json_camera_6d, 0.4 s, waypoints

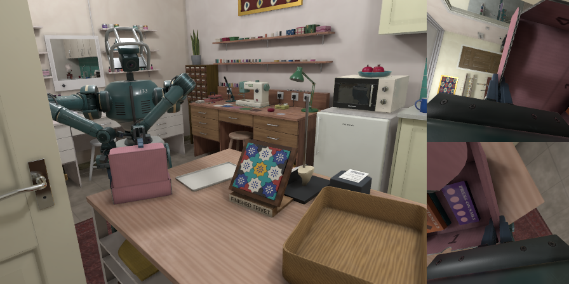R -436 171 1240, 4 95 30, -96 12 -27, 9. L -288 21 1124, 27 34 -90, 1 93 36, 2. Base. Camera 557, -4 -96 -29
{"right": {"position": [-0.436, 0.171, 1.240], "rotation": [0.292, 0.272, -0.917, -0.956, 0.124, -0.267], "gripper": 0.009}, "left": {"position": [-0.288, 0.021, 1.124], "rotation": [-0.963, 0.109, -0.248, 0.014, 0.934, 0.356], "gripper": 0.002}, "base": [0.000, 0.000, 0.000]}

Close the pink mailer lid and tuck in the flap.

{"right": {"position": [-0.437, 0.173, 1.242], "rotation": [0.298, 0.270, -0.915, -0.954, 0.124, -0.274], "gripper": 0.000}, "left": {"position": [-0.288, 0.021, 1.124], "rotation": [-0.962, 0.108, -0.249, 0.013, 0.935, 0.355], "gripper": 0.000}, "base": [0.000, 0.000, 0.000]}
